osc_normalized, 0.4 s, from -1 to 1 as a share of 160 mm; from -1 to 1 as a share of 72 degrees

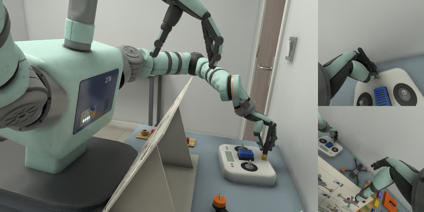R 357 -112 357, -8 0 -100, 100 0 -8, 81, tips 13 -10 103, 18 89 104, 3 90 105. L 569 185 77, 15 -34 -93, -91 -41 0, 7, tips 12 -29 104, 20 -49 106, 5 -48 105. Base. Camera 428 -504 402, -25 91 -32, 96 28 4

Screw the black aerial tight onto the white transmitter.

[-0.001, 0.003, 0.001, 0.000, 0.000, 0.000, -1.00, 0.000, 0.000, 0.000, 0.000, 0.000, 0.000, 0.000, 0.000, 0.000, 0.003, 0.003, -0.009, 0.004, 0.006, -0.550, 1.00, 0.000, 0.000, 0.000, 0.000, 0.000, 0.000, 0.000, 0.000, 0.000, 0.000, 0.000, 0.000]
